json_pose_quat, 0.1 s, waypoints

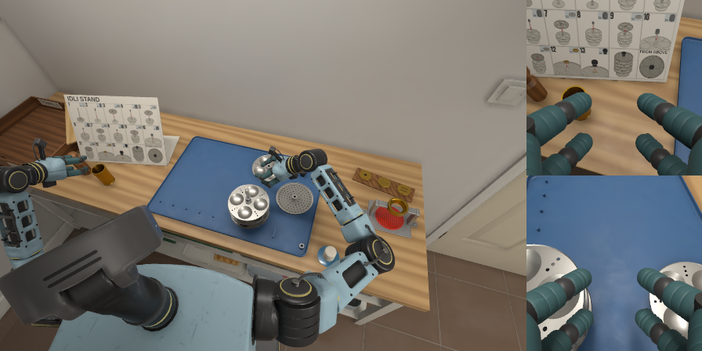R 543 -144 159, 26 71 -66, 94 -35 -1, 34, tips 19 -25 131, 19 25 131, -19 25 131, -19 -25 131. L 481 469 272, 76 0 -64, 0 -100 0, 34, tips 19 25 131, 19 -25 131, -19 -26 131, -19 26 131. Base. Camera -13 -201 892, 60 6 -80, 6 -100 -4
{"right": {"position": [0.543, -0.144, 0.159], "rotation": [0.238, -0.750, -0.517, -0.338], "gripper": 0.034, "thumb": [0.019, -0.025, 0.131], "index": [0.019, 0.025, 0.131], "middle": [-0.019, 0.025, 0.131], "ring": [-0.019, -0.025, 0.131]}, "left": {"position": [0.481, 0.469, 0.272], "rotation": [0.002, -0.907, 0.002, -0.422], "gripper": 0.034, "thumb": [0.019, 0.025, 0.131], "index": [0.019, -0.025, 0.131], "middle": [-0.019, -0.026, 0.131], "ring": [-0.019, 0.026, 0.131]}, "base": [0.000, 0.000, 0.000]}

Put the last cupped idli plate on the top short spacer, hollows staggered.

{"right": {"position": [0.606, -0.149, 0.125], "rotation": [0.158, -0.842, -0.348, -0.381]}}
